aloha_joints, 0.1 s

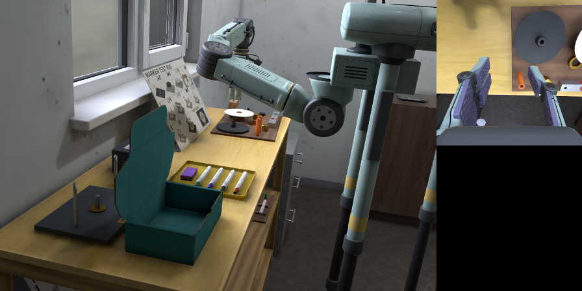R joints 5 106 78 90 -107 -102 -98, 551 -413 177, -1 1 -100, 0 -100 -1, 56. Torso joints 618. Base. Camera 259 1235 521, 20 -93 -32, -97 -23 7
[0.081, 1.846, 1.363, 1.567, -1.861, -1.776, -1.709, 0.47, 0.618, 0.000, 0.000, 0.000]

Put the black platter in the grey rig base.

[0.176, 1.793, 1.428, 1.471, -1.785, -1.730, -1.682, 0.35, 0.618, 0.000, 0.000, 0.000]
